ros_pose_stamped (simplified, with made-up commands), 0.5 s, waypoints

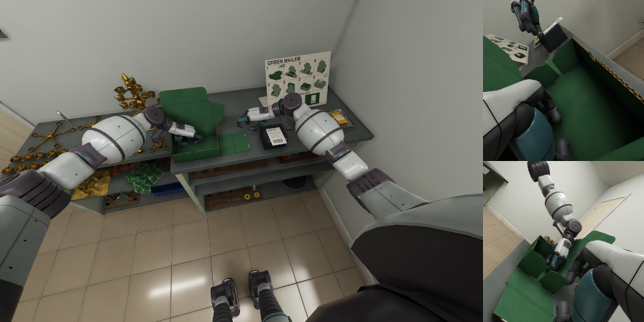R 724 -181 103, 28 44 -85, 8 87 48, 18, tips 24 31 133, 26 85 135, 8 54 93. L 776 115 -1, 11 -1 -99, -4 100 -1, 16, tips 23 -33 130, 26 -83 131, 9 -54 92. Base. Camera 141 -18 694, 54 -13 -83, -24 -97 0
right_pose: {position: {x: 0.7244, y: -0.1806, z: 0.1026}, orientation: {x: 0.073, y: 0.960, z: 0.240, w: 0.127}}
right_gripper: {position: 0.0183}
right_thumb: {thumb_x: 0.0241, thumb_y: 0.0311, thumb_z: 0.1331}
right_index: {index_x: 0.0257, index_y: 0.0854, index_z: 0.1354}
right_middle: {middle_x: 0.0084, middle_y: 0.0543, middle_z: 0.0930}
left_pose: {position: {x: 0.7756, y: 0.1147, z: -0.0012}, orientation: {x: -0.018, y: 0.998, z: -0.006, w: 0.054}}
left_gripper: {position: 0.0159}
left_thumb: {thumb_x: 0.0233, thumb_y: -0.0326, thumb_z: 0.1302}
left_index: {index_x: 0.0261, index_y: -0.0834, index_z: 0.1313}
left_middle: {middle_x: 0.0087, middle_y: -0.0544, middle_z: 0.0916}
base: {forward: 0.0000, left: 0.0000, turn_left: 0.000}

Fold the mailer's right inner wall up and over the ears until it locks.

right_pose: {position: {x: 0.7273, y: -0.1845, z: 0.0902}, orientation: {x: 0.163, y: 0.962, z: 0.196, w: 0.102}}
right_gripper: {position: 0.0152}
right_thumb: {thumb_x: 0.0241, thumb_y: 0.0331, thumb_z: 0.1331}
right_index: {index_x: 0.0257, index_y: 0.0820, index_z: 0.1352}
right_middle: {middle_x: 0.0084, middle_y: 0.0539, middle_z: 0.0924}
left_pose: {position: {x: 0.7745, y: 0.1176, z: -0.0173}, orientation: {x: -0.023, y: 0.998, z: -0.004, w: 0.055}}
left_gripper: {position: 0.0218}
left_thumb: {thumb_x: 0.0244, thumb_y: -0.0288, thumb_z: 0.1332}
left_index: {index_x: 0.0251, index_y: -0.0870, index_z: 0.1353}
left_middle: {middle_x: 0.0088, middle_y: -0.0545, middle_z: 0.0909}
base: {forward: 0.0000, left: 0.0002, turn_left: 0.001}
